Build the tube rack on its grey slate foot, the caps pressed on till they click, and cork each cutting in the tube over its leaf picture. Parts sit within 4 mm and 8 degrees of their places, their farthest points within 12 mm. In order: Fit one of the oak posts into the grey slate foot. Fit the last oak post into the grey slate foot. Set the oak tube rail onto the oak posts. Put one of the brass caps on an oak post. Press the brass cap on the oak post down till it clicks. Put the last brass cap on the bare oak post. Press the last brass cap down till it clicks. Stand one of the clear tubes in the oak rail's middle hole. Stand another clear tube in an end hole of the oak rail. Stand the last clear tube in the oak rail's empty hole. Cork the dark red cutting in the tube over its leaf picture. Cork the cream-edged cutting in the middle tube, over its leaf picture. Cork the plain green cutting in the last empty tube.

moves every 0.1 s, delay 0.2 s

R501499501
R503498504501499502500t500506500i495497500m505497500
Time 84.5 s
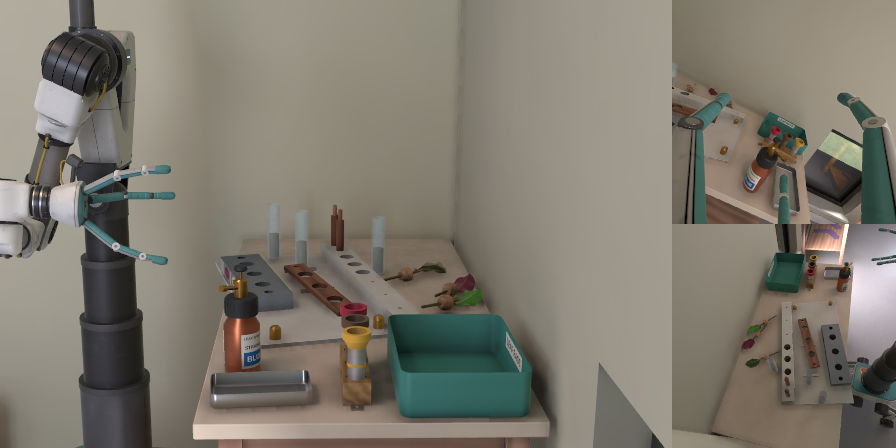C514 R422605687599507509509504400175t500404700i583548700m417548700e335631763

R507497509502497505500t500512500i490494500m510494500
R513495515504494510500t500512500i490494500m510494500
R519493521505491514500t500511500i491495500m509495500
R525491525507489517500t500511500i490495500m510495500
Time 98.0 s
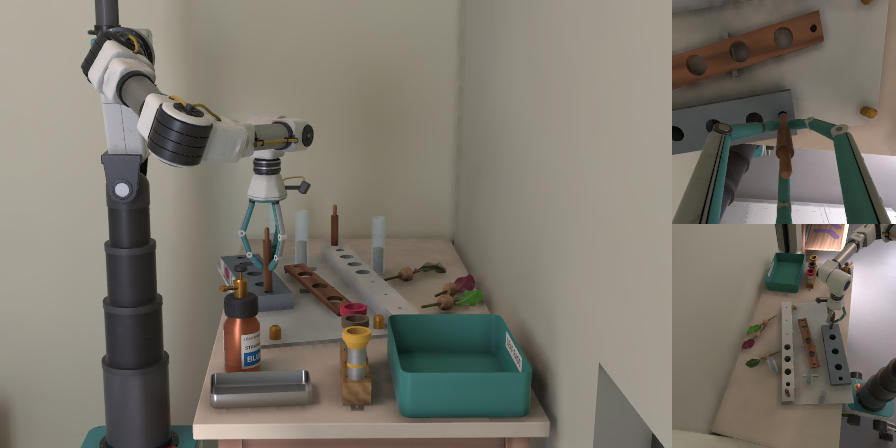C514 R462655769500600498463498407014t500487698i511506699m488507699e429571689

R498507501
R498507501
R499505501
hold
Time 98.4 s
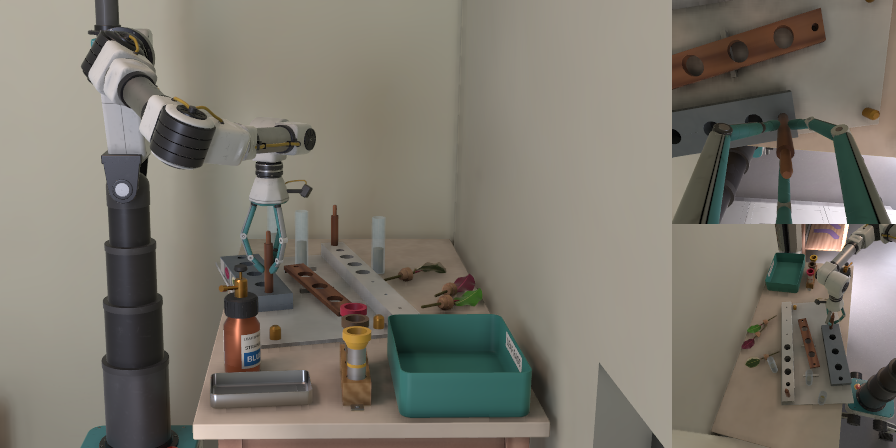C514 R462657769499600498462498407014t500487698i511507699m488507699e430572690

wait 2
R499500501t500507498i488494496m512493496
R499498501t500501500i500500501m500500501
Rt500499500i501500500m499500500
R499496501t500499500i501501500m499501500
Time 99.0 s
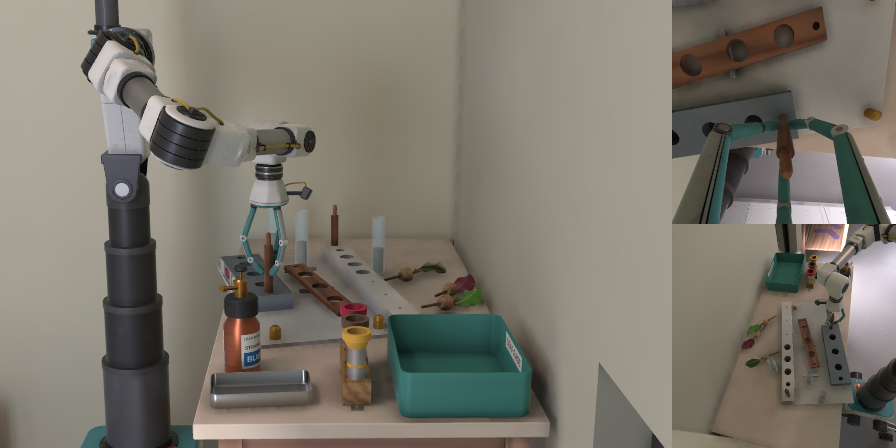C514 R462658769499600498463498407014t500487698i511507699m488507699e430572690

R499488501t500498499i501501499m499501499
R499477501t500498499i502501499m498501499
R499463501500500499500t500494500i505503500m496502500
R499454501501500499500t500495501m496502500
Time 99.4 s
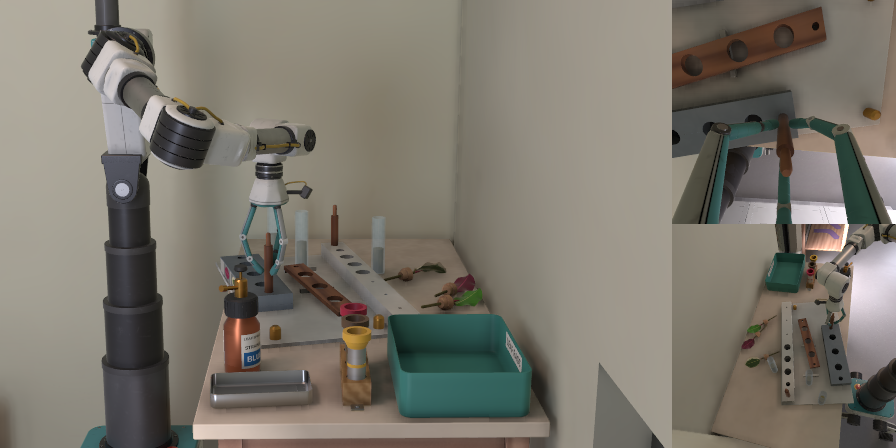C514 R462657769499600498463498407019t500484699i513508700m486508700e430572690

R499451501
R498456501501500499500t500501501i498498500m502499500
R498466501t500504500i496497500m504498500
R499475501t500504500
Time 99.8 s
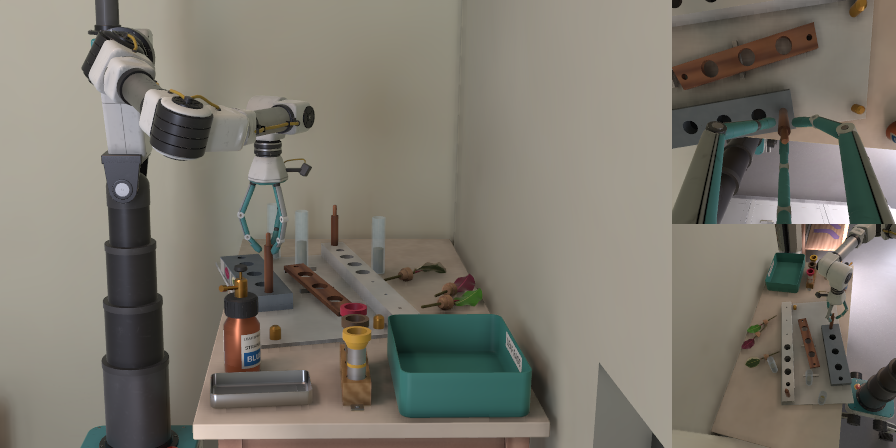C514 R462643769500600499462499407029t500479699i518510699m482510699e429567688

R499486501t500505500i496498500m504498500
Rt500504500i496498500m504498500
Rt500504500i496498500m504498500
Rt500504500i496498500m504498500
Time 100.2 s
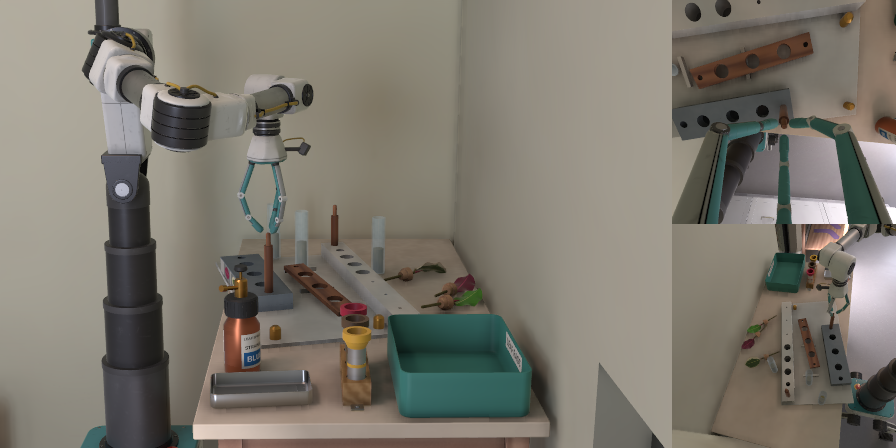C514 R462633769501600499462500407019t500484699i514508699m486508699e430563688

Rt500504500i496498500m503498500
Rt500504500i496498500m503497500
Rt500504500i496498500m503498500
Rt500504500i496498500m504498500
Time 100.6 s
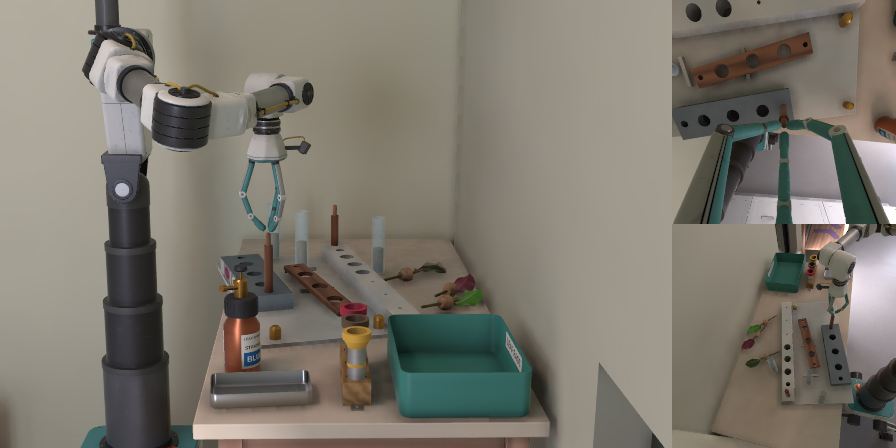C514 R462633769500600499462500407008t500489699i508505699m491506699e430563688

R499502501t500504500i496498500m504498500
R499505501t500504500m504498500
R499509501t500503499i495497498m504498498e495499497
R499510502t500505498i493495497m507496497e495499496
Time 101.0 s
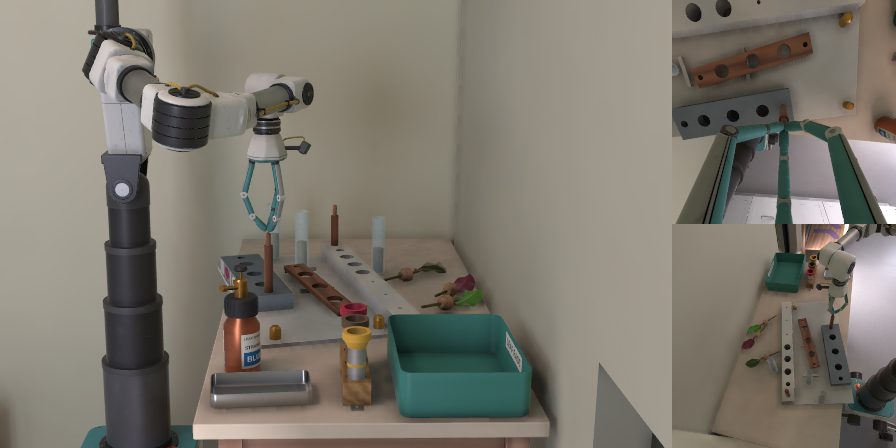C514 R462633769500600499462500407000t500493700i505503700m494503700e430563688

R499511502t500506498i492495497m508496497
R498514502t500513495i484491493m516491493
R499515502t500519492i476486488m523487489
R499515501m524487489
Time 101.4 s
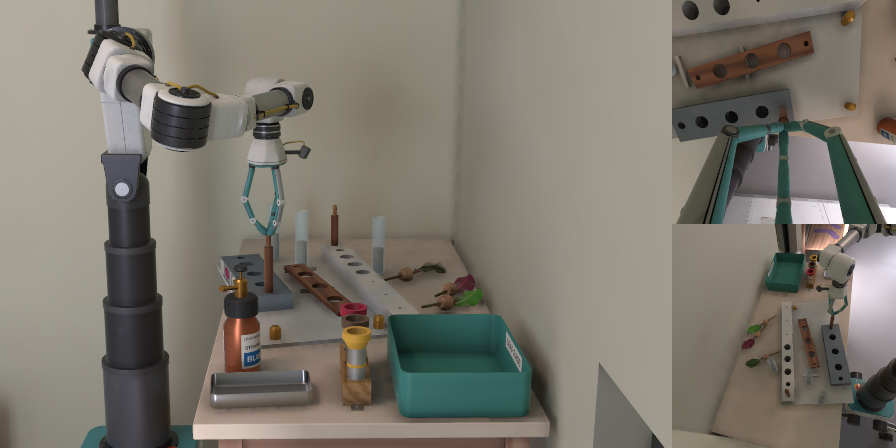C514 R462636770501600499463500407000t500494699i505503700m494503699e430564688

R499514501t500512495i483490492m516491493
R498514500t500506498i490494496m509495497
R499515500
R499515500500500501500
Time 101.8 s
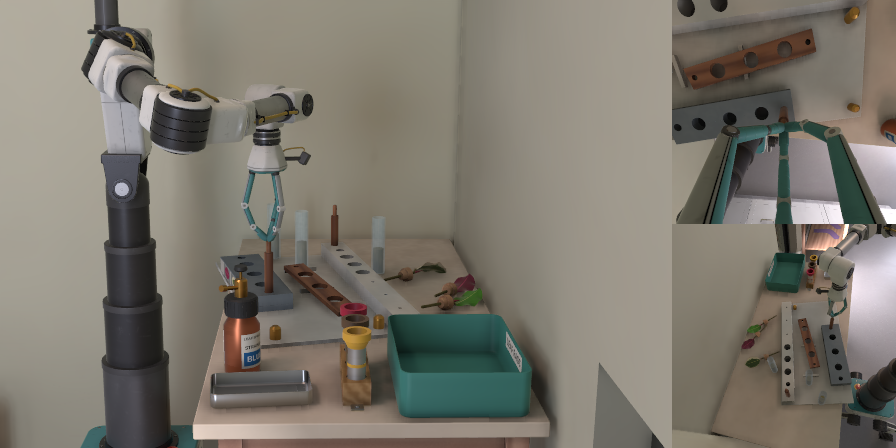C514 R462639770501600499463500407000t500496698i504503699m495503699e430565688

hold
hold
R499508500
R499501500
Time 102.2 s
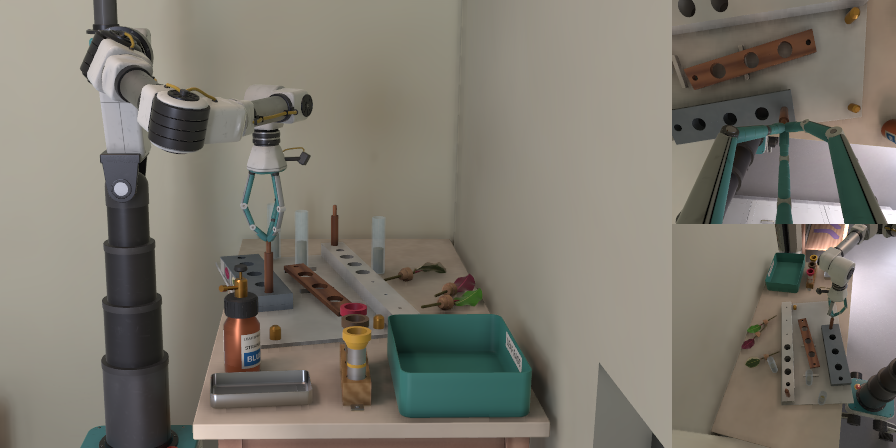C514 R462639770501600500463500407000t500496698i504503699m495503698e429565688

R499499500
R499497501
R498492501t500501499i496497498m504498498
R499486504501500499500t500491500i506503499m494504499
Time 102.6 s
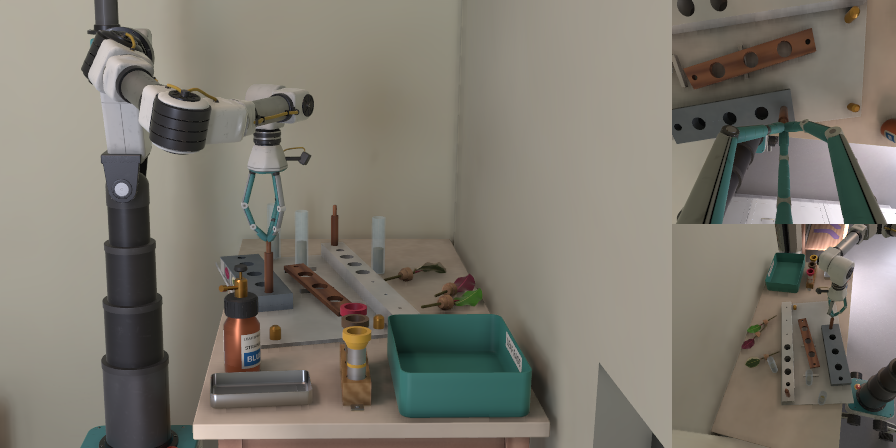C514 R462639770500600500463500407000t500495699i504503699m495503699e429565688

R502480515502499494500t500485501i513507500m487508500
R507479529503498489500t500497501i504502501m497502501
R511486545504496486500t500498500i504503501m497502501
R515494555505496485500t500495500i505503500m495503500
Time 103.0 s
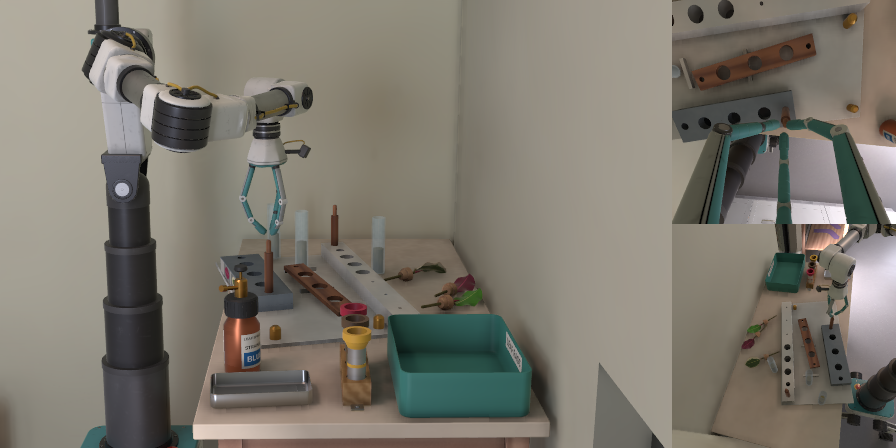C514 R463634772504600501463502407019t500483699i513507699m487508699e430564688

R518500561505496486500t500490500i508505500m492505500
R519502563505496487500e538515535
R520503563505496490500
R520503563505496492500
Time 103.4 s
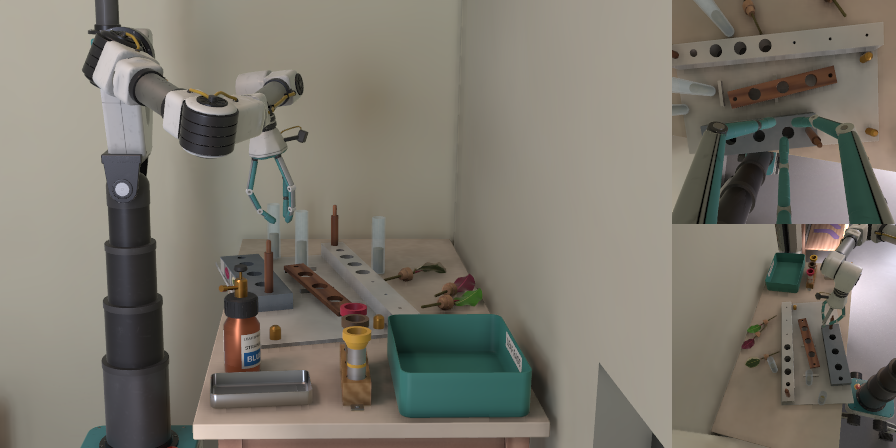C514 R469632790520598507469513406031t500478700i518511700m481511699e441568697

R520503563505497495500
R520502563504497496500
R521501563504498498500
R521500563504498498500
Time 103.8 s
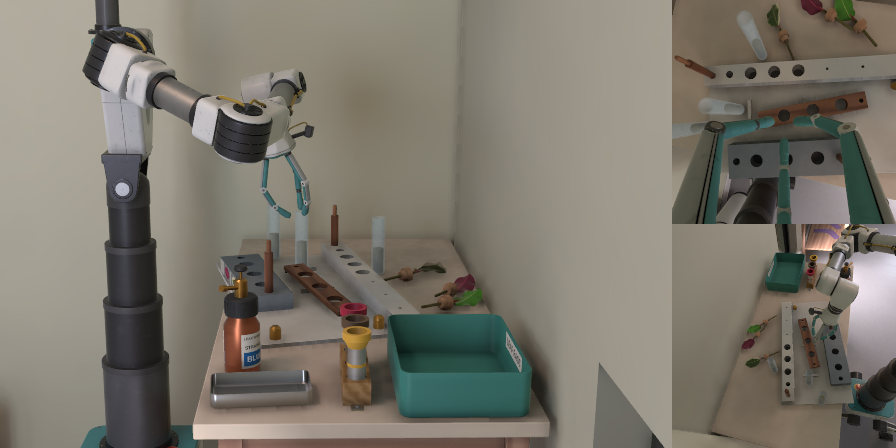C514 R477633813528595514474521406034t500476700i520511700m480512700e454573713

R521500563504499499500
R521500563504499500500
R522499563503499501500
R522499563503499501500
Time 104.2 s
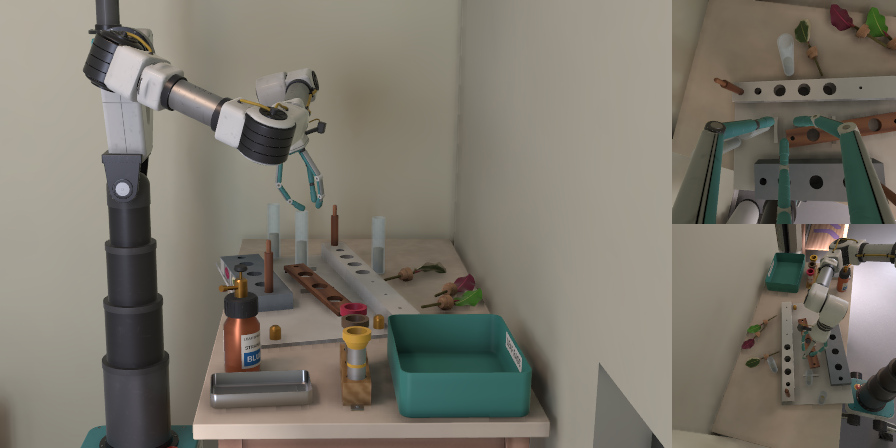C514 R484634834529594518476525406034t500476700i520511700m480512700e464577731

R522499562503500501500
R520499561503500501500
R518501555
R515503547502500500500
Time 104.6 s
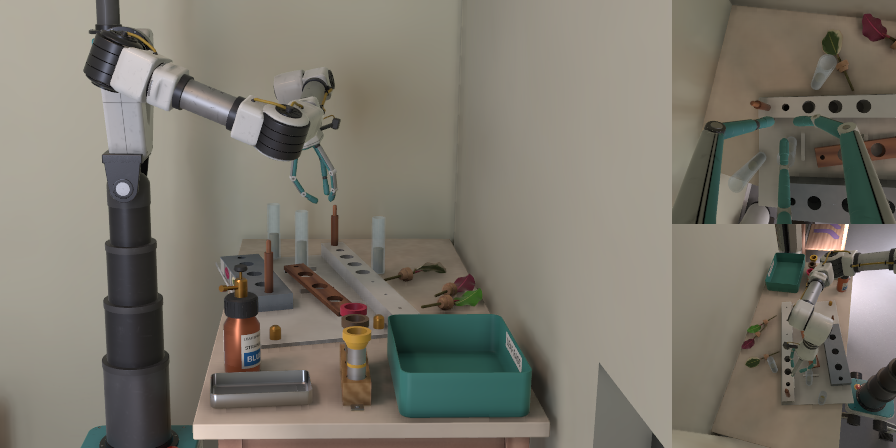C514 R492634856526594521476528407034t500476700i520511700m480512700e470578751

R511507534502500499500
R507508522
R502507511
R500503504
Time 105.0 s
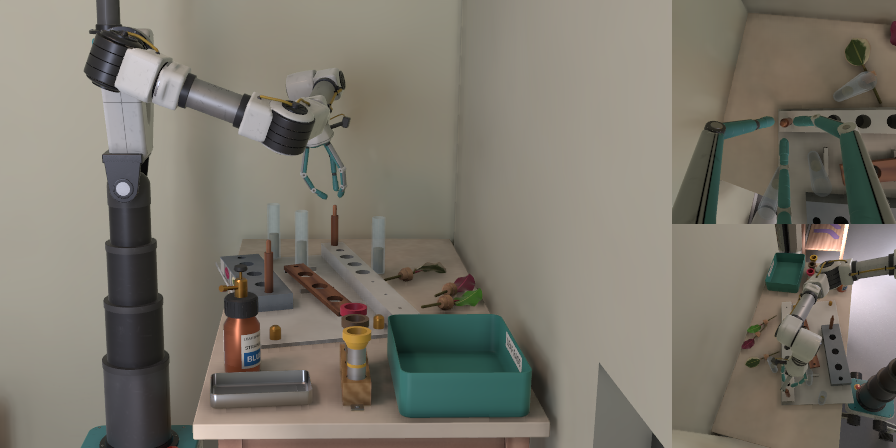C514 R497636872526594523476529407034t500476700i520511700m480512700e472578766

hold
hold
hold
hold
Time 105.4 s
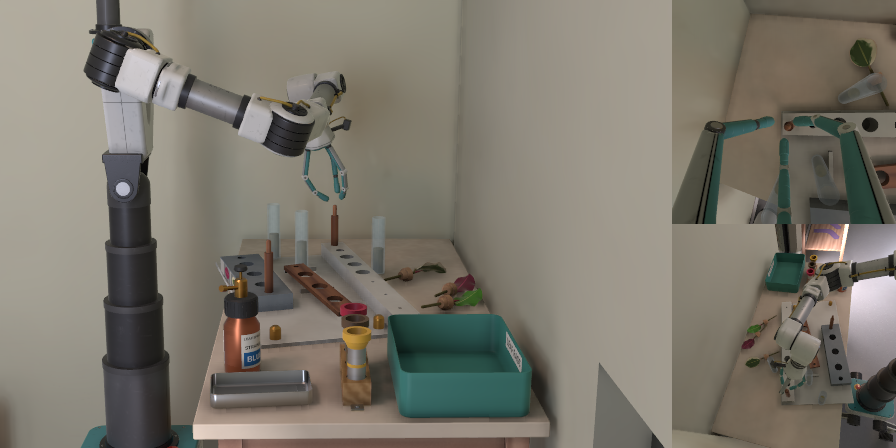C514 R497637873526594524476530408034t500476700i520512700m480512700e472579768

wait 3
R500507501497500503500
R501517502495500506500
R502529503491500510500
R502536504489500512500
R502540505488500514500
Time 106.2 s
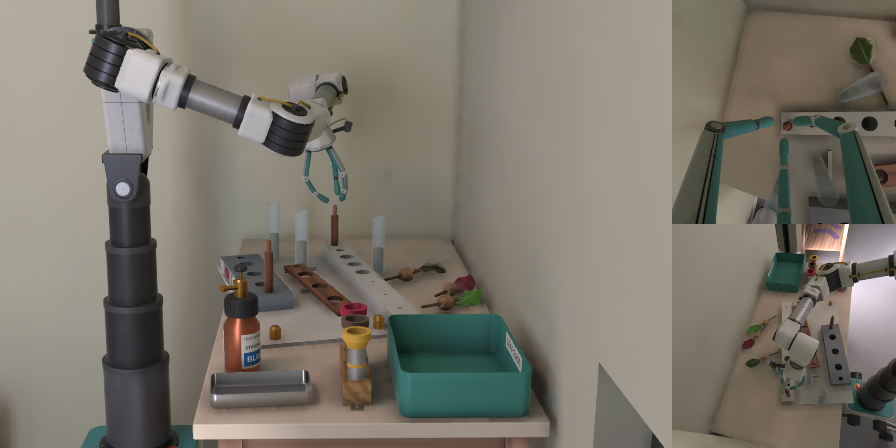C514 R497639873524595522475527407034t500476700i520512700m480512700e472580770

R502540505488500514500
R502538504489500512500
R501533503491500509500t500503500i497498500m502498500
R500526502495500505500t500505500i495497500m504497500
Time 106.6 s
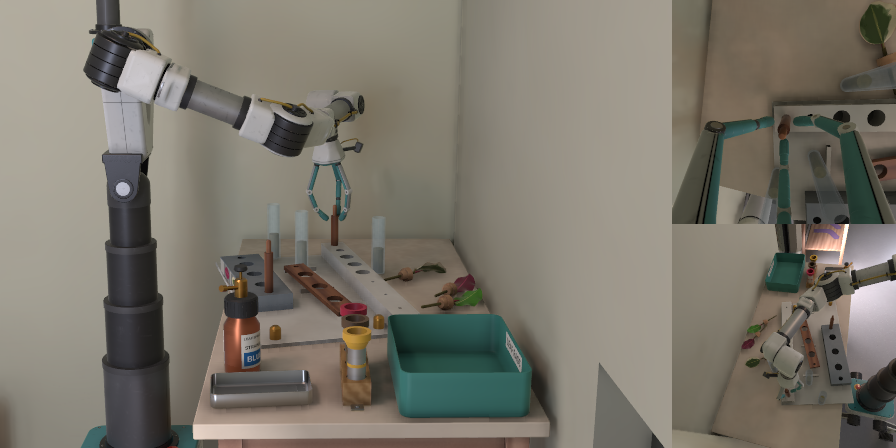C514 R498653874508599508472510404034t500476700i520512700m480512700e470582781

R500520501498500502500t500505500m504497500
R499512500t500505500i495497500m504498500
Rt500505500i495497500m504498500
Rt500505500i495497500m504498500
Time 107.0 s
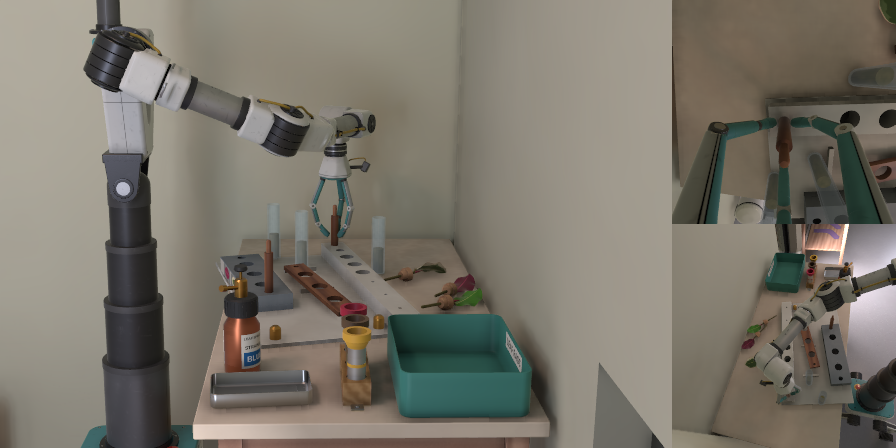C514 R498663874500600500472500404025t500481699i516509700m484509699e468583790

R499499501t500505500i495497500m504498500
Rt500504499i495497498m505497498
Rt500510496i486492494m513492495
Rt500516493i479487489m521488490
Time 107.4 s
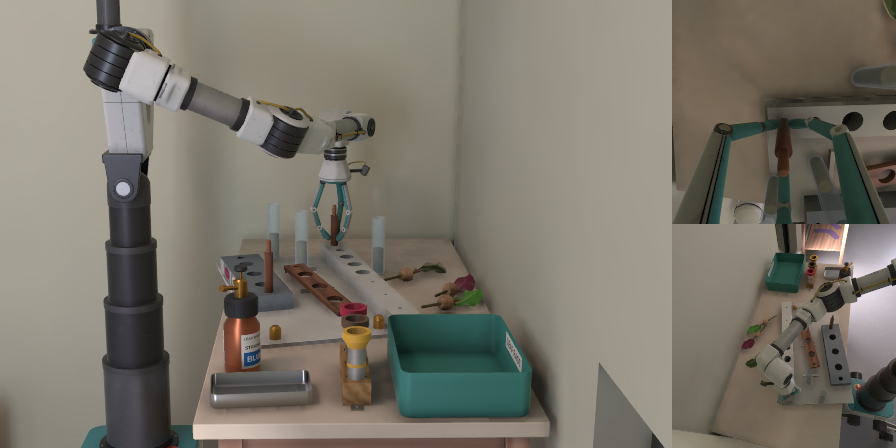C514 R497665874500600500472500404016t500486700i512507701m487508700e468584790

R499498501t500517493i477487489m523487490
R499490501
R499480501i478487490
R499472501
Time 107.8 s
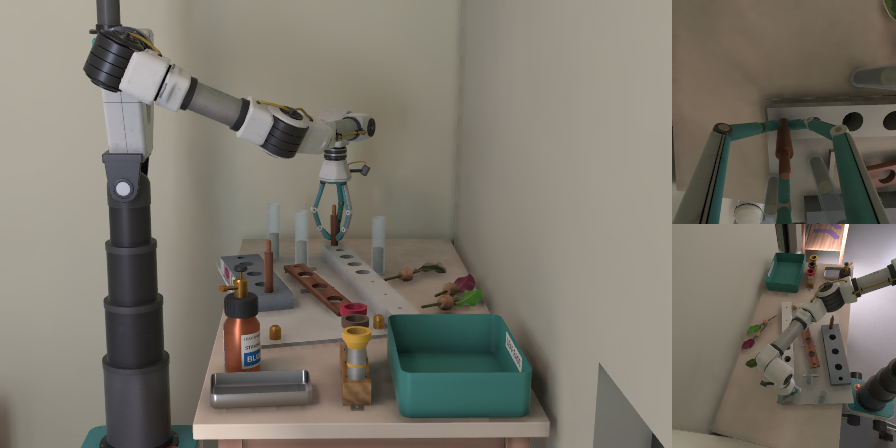C514 R497665874500600500472500404014t500487699i510506699m488508699e468584790

R499468501m522486490
R498466501t500514495i484492493m517484491
R495466500500499500500m516482491
R483466496500497498500
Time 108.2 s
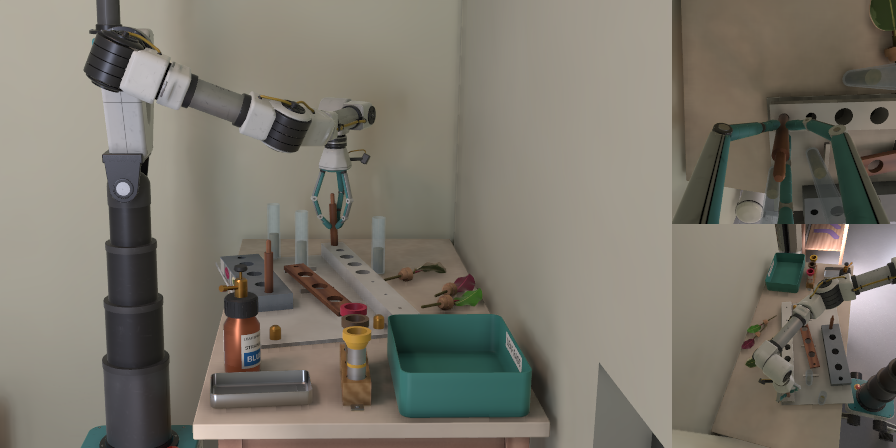C514 R498656874500600500472500404013t500487699i508504699m489511699e469581789

R468467492501496497500m516482491e505496479
R453470486501495496500e503502471
R445475482502495496500t500516495m518482491
R441482477502495496500t500518494i483491493m521481489
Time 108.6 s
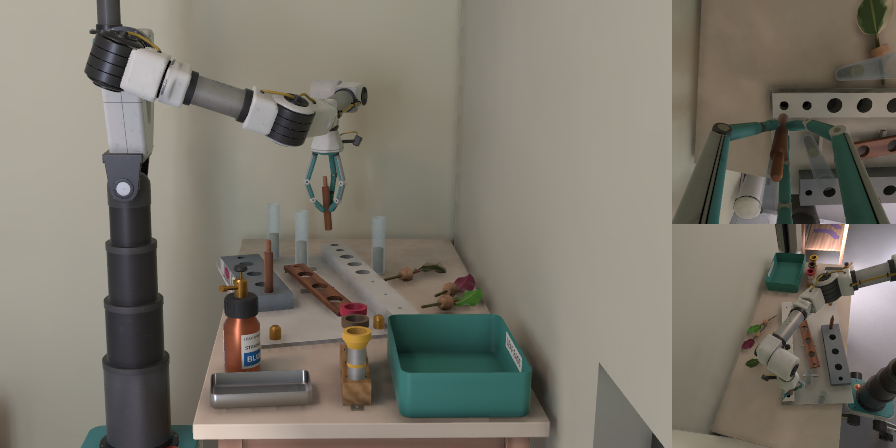C514 R491644872503600501475502403013t500486699i508505698m488509699e471577785

R440489474501496497500i484491493
R441496471501496498500m520481490
R442501470500496500500e498505473
R445507468500496501500e499500473
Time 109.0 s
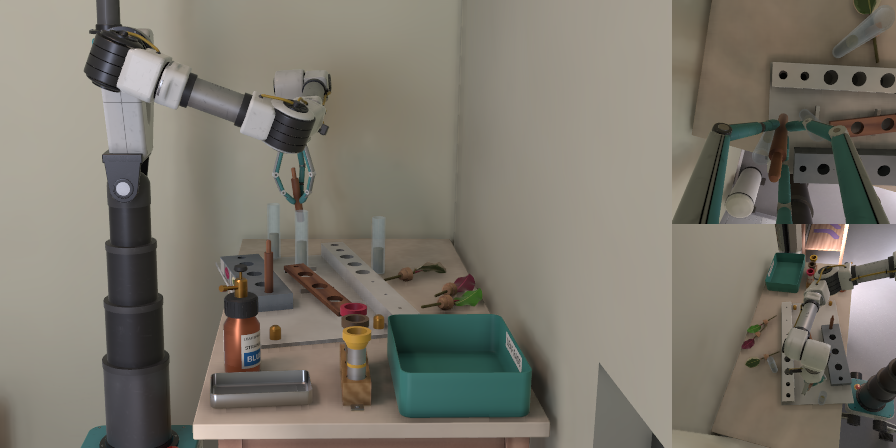C514 R472638864508600504481506402013t500486699i507505698m487508699e472579774

R447512467499496502500
R450518466498496503500i485491494m520480489
R454523466497495504500
R463526470497495505500
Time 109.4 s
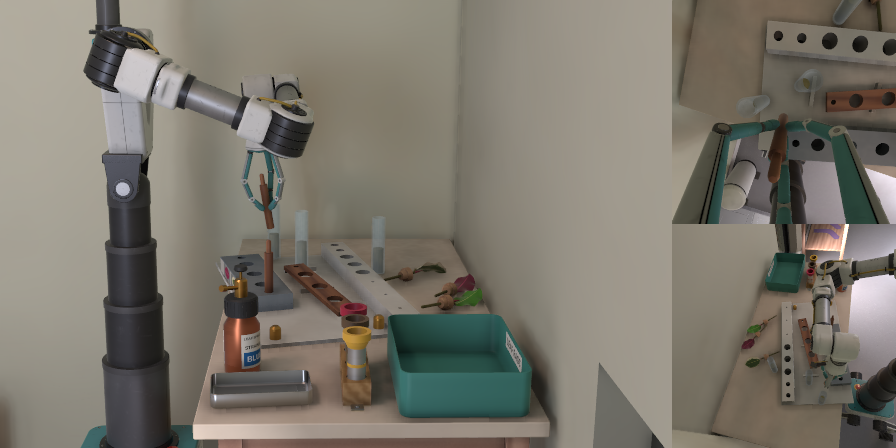C514 R454641852508600505486506401013t500486699i507505698m486508700e472580765

R471526475497496505500t499512496i495495497m515485492
R482523484497497505500t499512496
R489519490497497504500t499512496i496494498m517486492
R495511497t499514496m519486492
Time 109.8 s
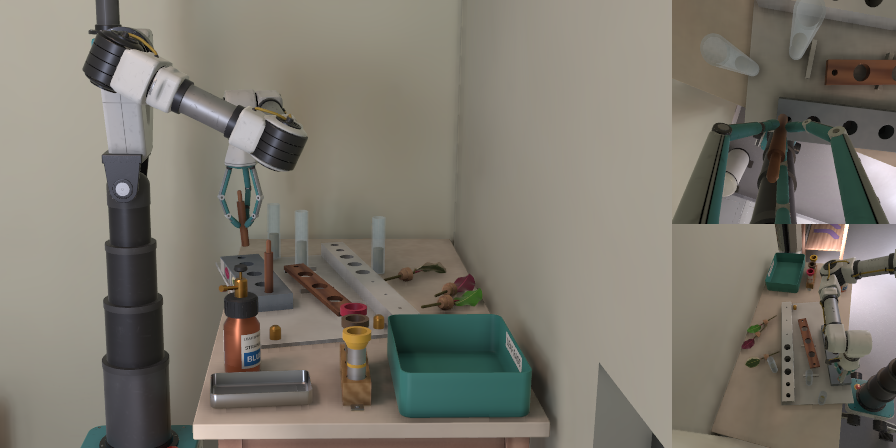C514 R441650841503600502491503400013t500486699i506505698m484506700e468585757

hold
hold
R499499501
hold
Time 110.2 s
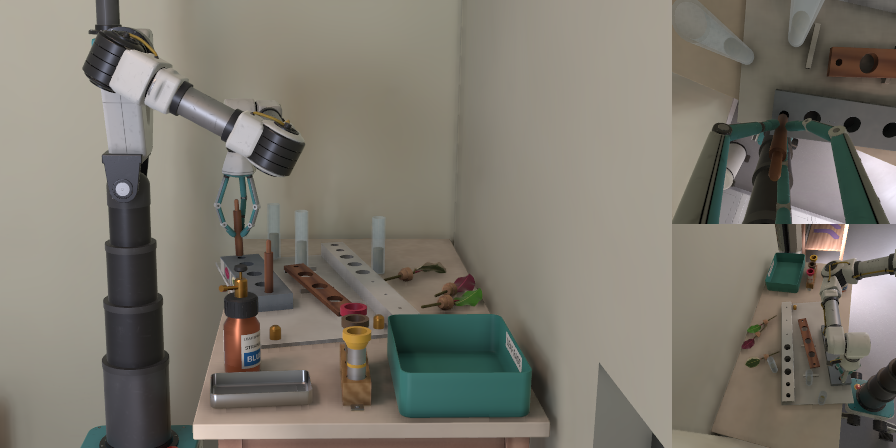C514 R439654839500600500493500400014t500486699i507505699m486507699e467588755

Rt499514495i496495498m518484491
R501500500501500501500
R503500500
R504501499502500502500
R504501499502500503500
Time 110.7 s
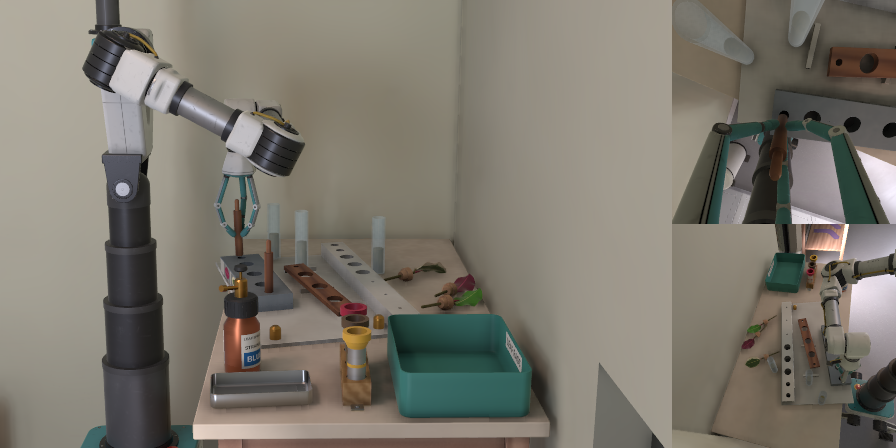C514 R439654839499600500493500400014t500486699i507505699m486507699e467588755

R503504499
R501506500
R500509501
R499509501
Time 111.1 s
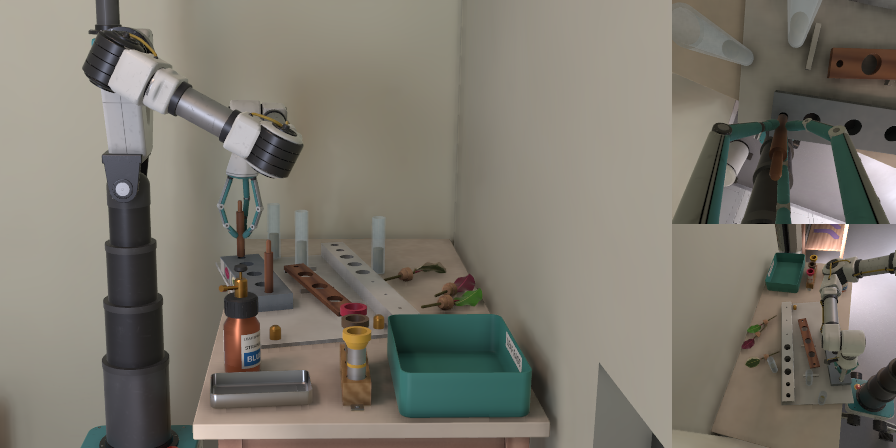C514 R441655838496600503493502400014t500486699i507505699m486507699e466588751

R499506501
Rt499515495i494493497m520484490
Rt499516494i491492496m522482489
Rt499518494i489491495m523481489
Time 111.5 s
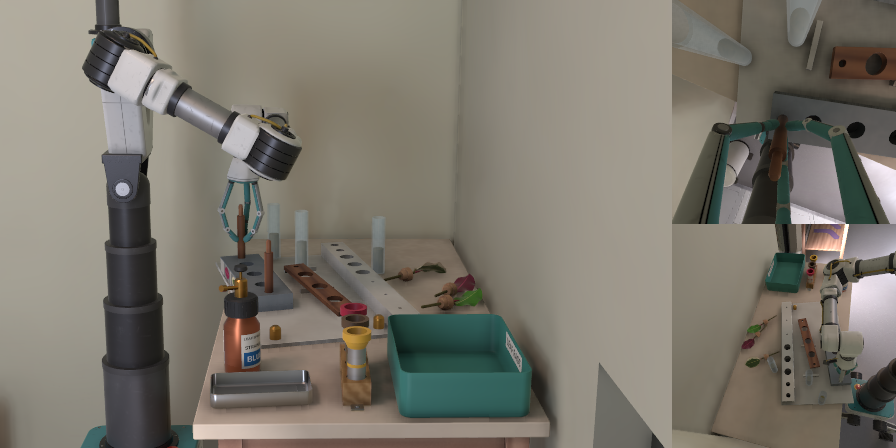C514 R441657839496600503493503400013t500485699i507505699m486507699e465589751

Rt499518494m522482489
Rt499514495i492494496m517486492
R499500501t500505499i498498499m506495498
R499498501t500499500i501500500m499500500
Rt500499500i501501500m499500500
R499496501t500498500i502501500m499501500
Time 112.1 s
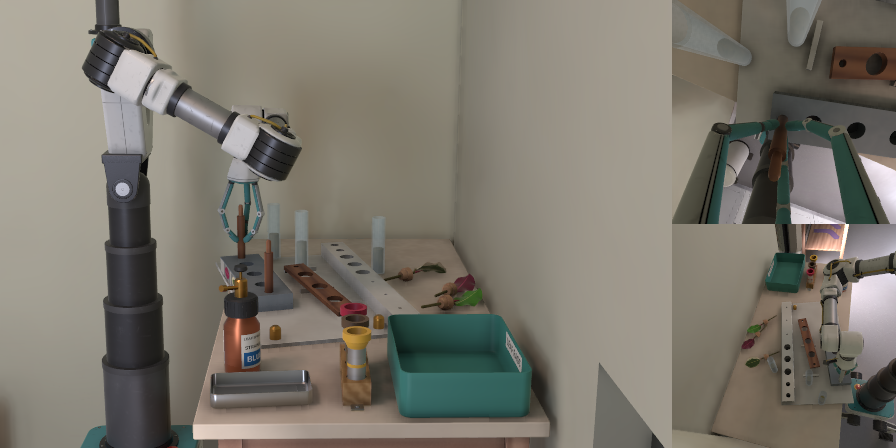C514 R441657839496600503493503400014t500485699i507505698m485507699e465589751

R498488501t500498500i502501500m499501500
R497477502499500499500t500494500i507503501m496503500
R497464503499500498500t500493500i510506501m495503500
R497455504498500497500t500496500i509505501m497502500
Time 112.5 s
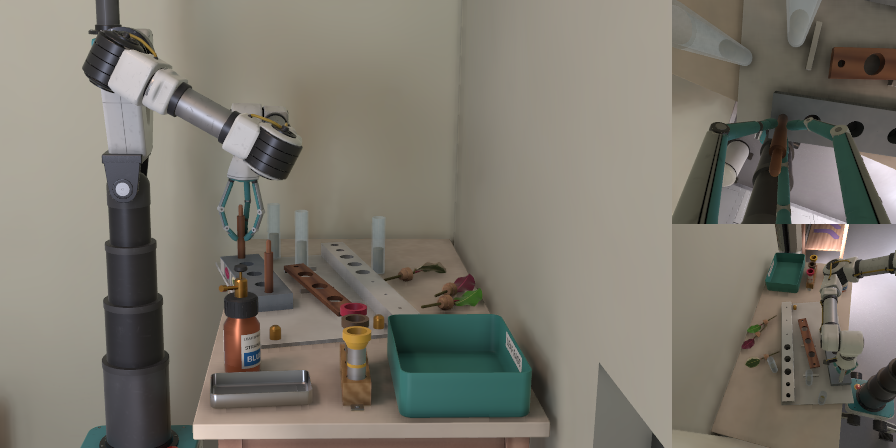C514 R441655838496600503493503400020t500482699i510506699m483509699e466589751

R496452503m499501500e517465512
R496456502498500498500t500502500i497498500m503499500e517462512
R497466502t500504500m505498500e513468508
R497476502499500499500t500504500i495497500
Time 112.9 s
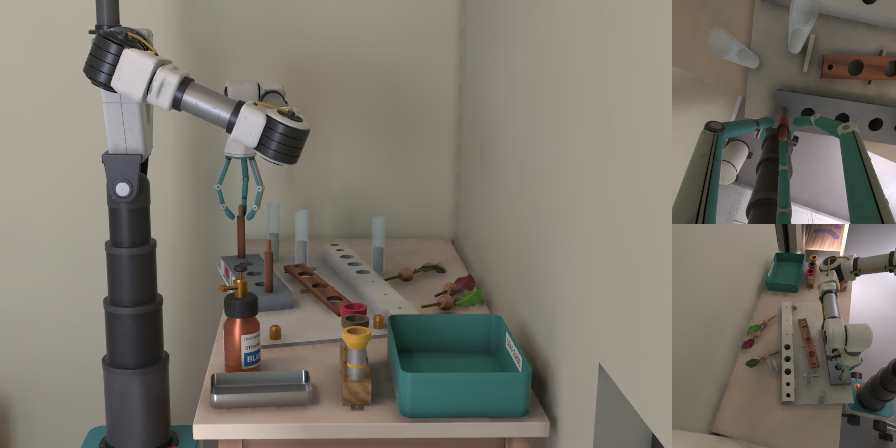C514 R440641839499600501493501400034t500477699i519511700m479511700e470582755

Rt500504500i496497500m504498500
R499494501t500504500i496497500m504497500
Rt500504500i495497500m504497500
Rt500504500i495498500m504497500
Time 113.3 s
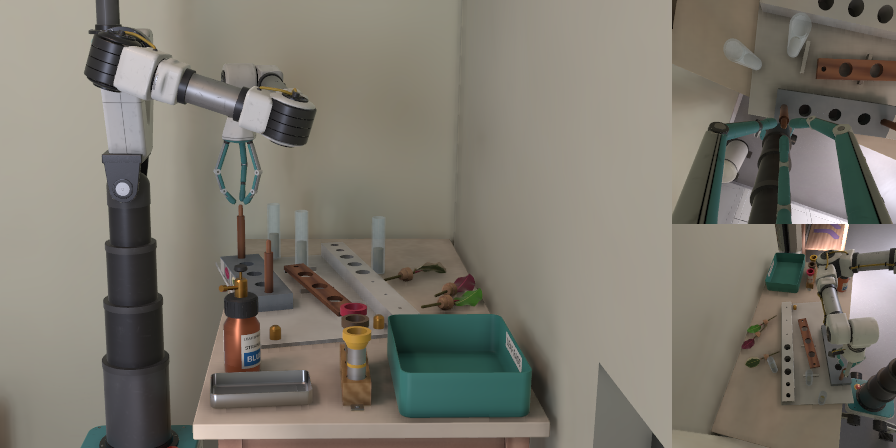C514 R440633839500600500493501400021t500482699i513507700m485509700e473573758

Rt500504500i495498500m504498500
Rt500504500i495497500m505498500
Rt500504500i496497500m505498500
Rt500504500i496497500m504498500
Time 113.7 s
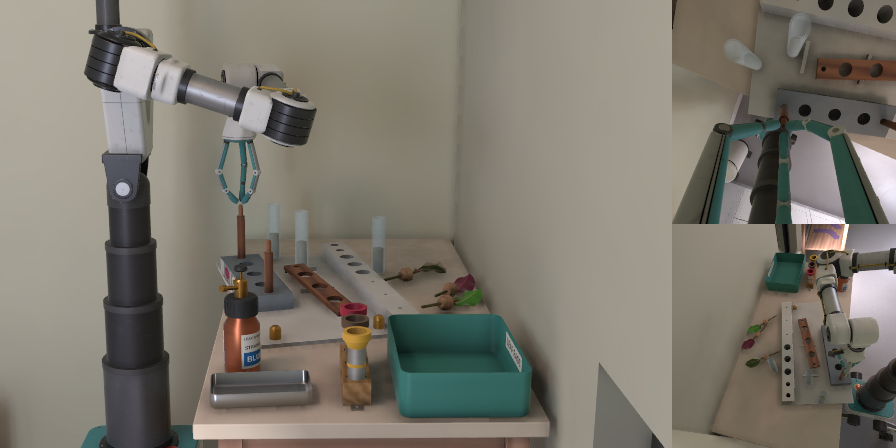C514 R440633839500600500493500400009t500487699i507505700m490505700e473573758

R498502501t500504500m504497500
R498506501t500504501m505497500
R498510501t500504500
R499511501t500505500
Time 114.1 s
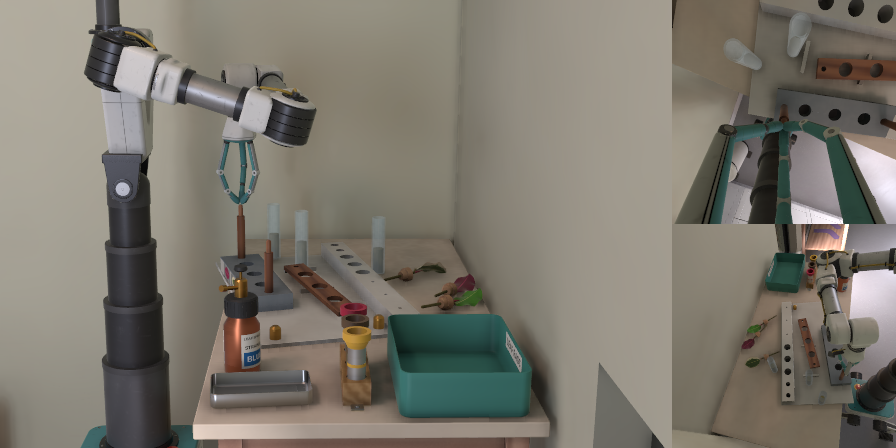C514 R440633839500600500493500400001t500492699i505502700m494503700e473573758

R499513501t500505498i493497498m508496497
R499514501t500507497i490495496m510495495
R499514501t500513494i482490492m519490491
R500514501t500519492i474486488m526486487
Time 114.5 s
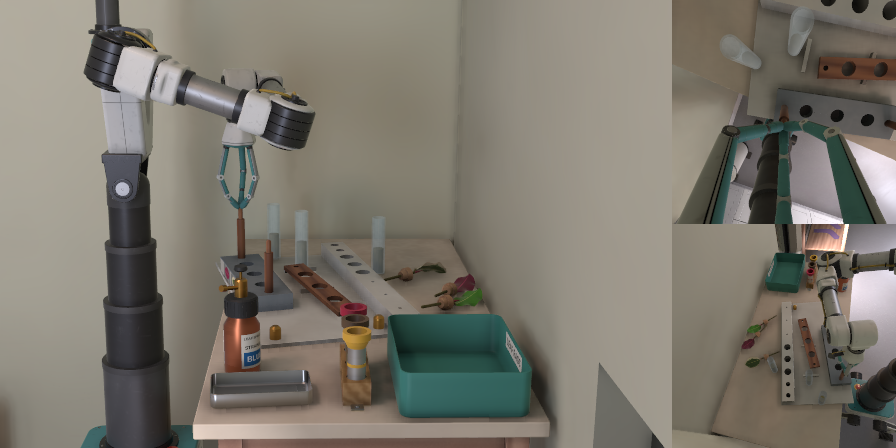C514 R440637839500600501493501400000t500494700i504502700m495503701e473575758

R500514501t500516494i478488490m522488490
R500516501t500510496i485492494m515492494
R500517501t500507498i488495496m511494496
hold
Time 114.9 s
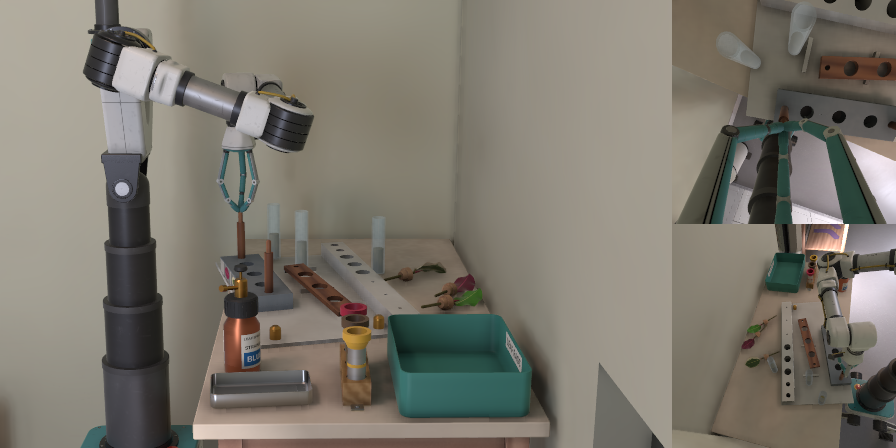C514 R440639839500600501493501400000t500495699i504501699m496502699e472576758

hold
R500509500i488494497
R499502500
R499500500
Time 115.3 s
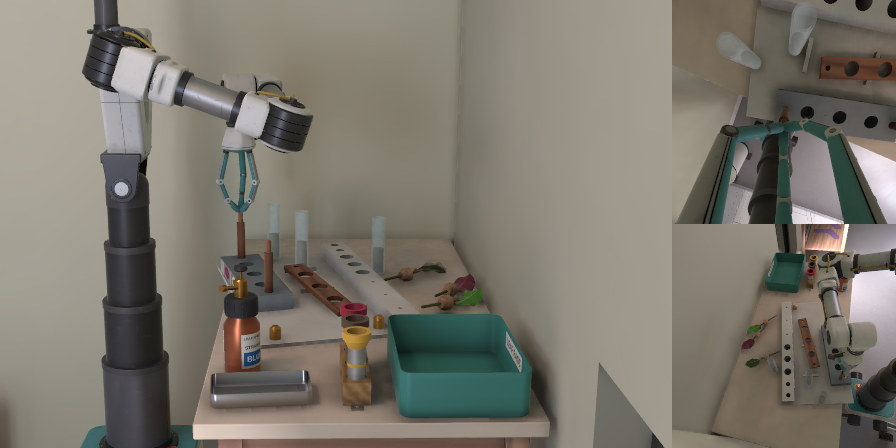C514 R440639840500600501493501400000t500495699i504501698m495502699e472576758

R499498501
R499493501t500502498i495498497m505498497
R500488499500500499500t500502499i498500499m502499499
R508488491503500495500t500494500i507505500m494504500
